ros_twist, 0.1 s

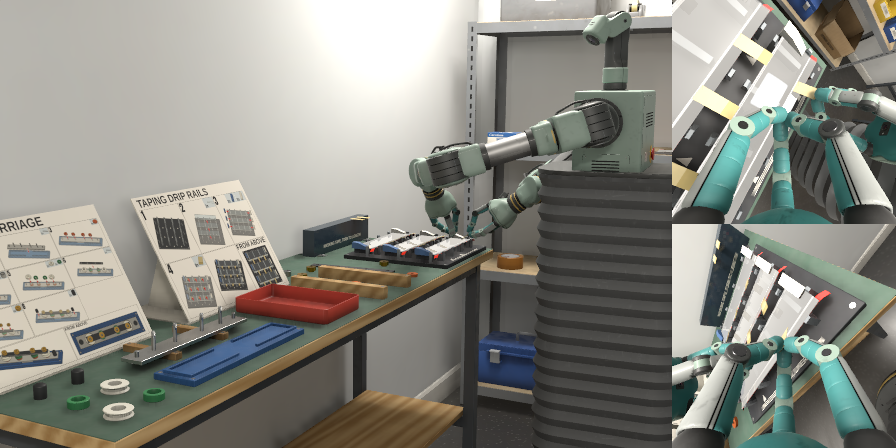R 431 -82 56, 81 -4 -59, -58 4 -81, 0, tips 0 -8 147, 6 4 146, -7 4 146. L 476 -20 64, -16 -58 -80, -36 -72 59, 1, tips 0 9 146, 11 2 147, 0 -5 145. Base. Camera -338 2470 505, 43 -89 -16, -90 -43 0

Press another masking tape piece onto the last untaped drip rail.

right_twist: {linear: {x: -0.017, y: -0.006, z: -0.033}, angular: {x: 0.00, y: 0.00, z: 0.00}}
right_gripper: {position: 0.000}
right_thumb: {thumb_x: 0.000, thumb_y: 0.000, thumb_z: 0.000}
right_index: {index_x: 0.000, index_y: 0.000, index_z: 0.000}
right_middle: {middle_x: 0.000, middle_y: 0.000, middle_z: 0.000}
left_twist: {linear: {x: -0.005, y: -0.097, z: -0.015}, angular: {x: 0.00, y: 0.00, z: 0.00}}
left_gripper: {position: 0.000}
left_thumb: {thumb_x: 0.000, thumb_y: 0.000, thumb_z: 0.000}
left_index: {index_x: 0.000, index_y: 0.000, index_z: 0.000}
left_middle: {middle_x: 0.000, middle_y: 0.000, middle_z: 0.000}
cmd_vel: {linear: {x: 0.000, y: 0.000}, angular: {z: 0.00}}
